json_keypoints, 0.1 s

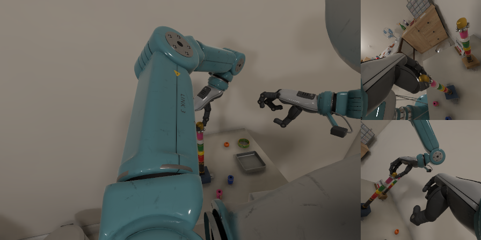R 486 -78 312, 44 43 -79, 55 56 62, 30, tips 16 16 107, 16 78 107, 6 44 74. L 523 131 280, 0 0 -100, 41 -91 0, 16, tips 16 -31 124, 25 -63 126, 6 -61 125. Base. Camera 23 213 635, 84 -3 -55, -9 -99 -9
{"right": {"points": [433.6, -129.7, 406.3, 472.5, -91.5, 296.6, 500.0, -63.5, 327.4], "thumb": [15.7, 15.9, 106.9], "index": [15.9, 78.0, 107.3], "middle": [6.1, 43.5, 74.2]}, "left": {"points": [523.5, 131.7, 399.9, 530.7, 114.9, 280.0, 516.1, 147.7, 279.9], "thumb": [15.5, -31.3, 124.2], "index": [24.7, -62.9, 125.5], "middle": [5.6, -61.5, 125.2]}, "base": [0.0, 0.0, 0.000]}

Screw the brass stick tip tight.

{"right": {"points": [433.4, -129.5, 406.4, 472.3, -91.5, 296.5, 500.0, -63.3, 327.5], "thumb": [15.6, 15.7, 106.8], "index": [16.1, 77.7, 107.4], "middle": [6.1, 43.6, 74.0]}, "left": {"points": [523.6, 132.6, 399.9, 522.9, 121.6, 280.0, 524.0, 143.0, 279.9], "thumb": [18.5, -60.3, 112.2], "index": [21.7, -47.2, 120.2], "middle": [5.2, -48.8, 119.2]}, "base": [-0.1, 0.0, 0.000]}
